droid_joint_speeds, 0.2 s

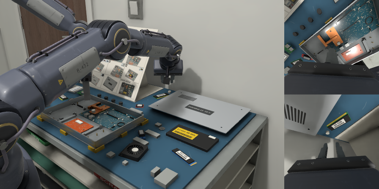R joints -10 79 -22 28 32 44 131, 807 -57 65, 52 40 -76, -60 80 0, 27. L joints -24 43 -1 95 -23 52 -2, 465 42 78, 0 0 -100, -66 -75 0, 0. Torso joints 529. Base. Camera -39 -652 431, 70 61 -39, 65 -76 -2

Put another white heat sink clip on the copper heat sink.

[-0.13, -0.03, -0.30, 0.09, -0.14, -0.04, 0.57, 0.76, 0.36, -0.27, -0.22, 0.17, 0.06, -0.09, 0.04, 0.64, 0.000, 0.000, 0.000, 0.00]
